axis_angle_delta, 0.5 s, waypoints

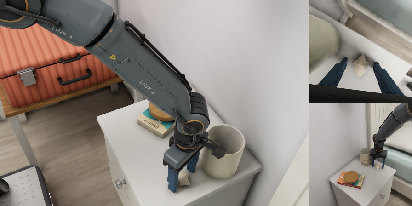R 688 -281 16, -1 1 -100, -93 -36 0, 74. Camera 401 -666 801, 32 63 -71, 89 -45 0

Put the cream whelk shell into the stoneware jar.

position: 0.0 0.0 0.4; rotation: -0.40 -0.89 0.20 0.1; gripper: 3.4
